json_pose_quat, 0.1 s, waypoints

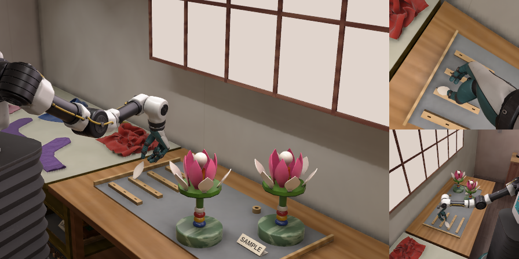R 606 -217 99, -37 40 -84, 78 -35 -52, 23, tips 15 28 124, 24 66 126, 7 66 125, -10 40 66, -21 39 60. Base. Camera -1087 -1291 915, 84 43 -33, 46 -89 1
{"arm": {"position": [0.606, -0.217, 0.099], "rotation": [0.280, -0.819, -0.498, 0.059], "gripper": 0.023, "thumb": [0.015, 0.028, 0.124], "index": [0.024, 0.066, 0.126], "middle": [0.007, 0.066, 0.125], "ring": [-0.010, 0.040, 0.066], "little": [-0.021, 0.039, 0.060]}, "base": [0.000, 0.000, 0.000]}

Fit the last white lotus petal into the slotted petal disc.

{"arm": {"position": [0.604, -0.218, 0.100], "rotation": [0.278, -0.818, -0.500, 0.059], "gripper": 0.024, "thumb": [0.015, 0.027, 0.124], "index": [0.024, 0.067, 0.125], "middle": [0.007, 0.065, 0.125], "ring": [-0.010, 0.041, 0.066]}, "base": [0.000, -0.001, 0.000]}
